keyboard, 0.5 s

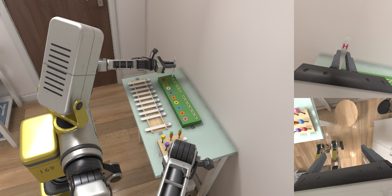R 92 686 268, 0 100 0, 37 0 -93, 110. L 166 806 1060, 94 21 28, 29 0 -96, 17. Base. Camera 947, 1 72 69, 100 -1 0

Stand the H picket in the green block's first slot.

L> f6 w2 l1 x17
